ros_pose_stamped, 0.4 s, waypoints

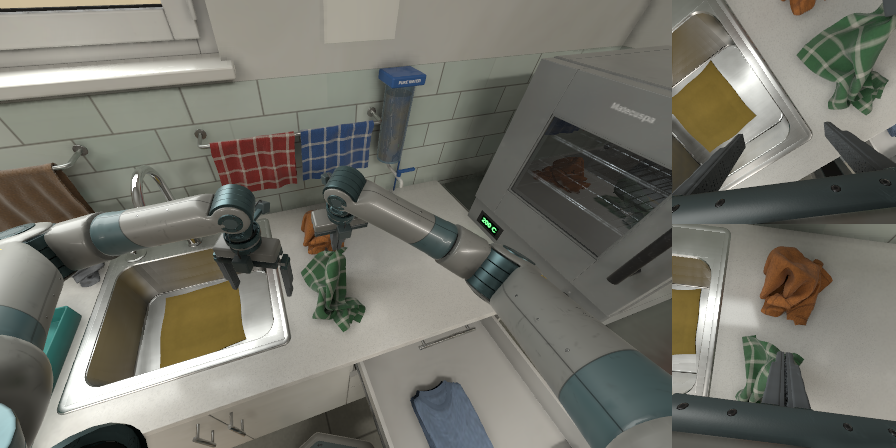R 612 79 1064, 25 10 -96, 39 -92 1, 1. L 455 243 1058, 0 0 -100, 0 -100 0, 128. Base. Head 8 45. Camera 137 14 1628, 70 10 -71, 14 -99 0
right_pose: {position: {x: 0.6118, y: 0.0791, z: 1.0638}, orientation: {x: -0.971, y: -0.197, z: -0.133, w: 0.024}}
right_gripper: {position: 0.0012}
left_pose: {position: {x: 0.4554, y: 0.2429, z: 1.0580}, orientation: {x: 1.000, y: 0.000, z: -0.001, w: 0.000}}
left_gripper: {position: 0.1280}
base: {forward: 0.0000, left: 0.0000, turn_left: 0.000}
head: {pan: 0.139, tilt: 0.784}

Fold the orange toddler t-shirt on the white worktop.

right_pose: {position: {x: 0.6159, y: 0.0494, z: 1.1438}, orientation: {x: -0.955, y: -0.169, z: -0.240, w: 0.035}}
right_gripper: {position: 0.0000}
left_pose: {position: {x: 0.4558, y: 0.2423, z: 1.0582}, orientation: {x: 1.000, y: 0.000, z: -0.001, w: -0.001}}
base: {forward: -0.0006, left: -0.0006, turn_left: 0.000}
